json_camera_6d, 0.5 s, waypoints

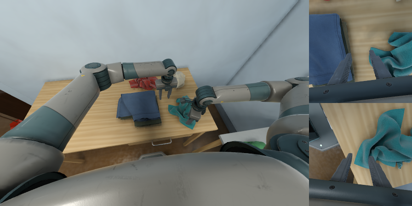R 223 106 672, 0 53 85, 35 -79 50, 46. L 72 -43 753, 0 54 84, 98 -15 10, 50. Base. Head -9 57. Camera 1524, 0 -54 -84
{"right": {"position": [0.223, 0.106, 0.672], "rotation": [-0.937, -0.296, 0.185, 0.349, -0.791, 0.502], "gripper": 0.046}, "left": {"position": [0.072, -0.043, 0.753], "rotation": [-0.180, -0.828, 0.531, 0.984, -0.151, 0.099], "gripper": 0.050}, "base": [0.000, 0.000, 0.000], "head": [-0.151, 1.001]}

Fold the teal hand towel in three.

{"right": {"position": [0.257, 0.127, 0.683], "rotation": [-0.897, -0.373, 0.237, 0.442, -0.757, 0.481], "gripper": 0.052}, "left": {"position": [0.126, -0.016, 0.773], "rotation": [-0.063, -0.842, 0.535, 0.998, -0.052, 0.035], "gripper": 0.049}, "base": [0.000, -0.001, 0.000], "head": [-0.151, 1.000]}
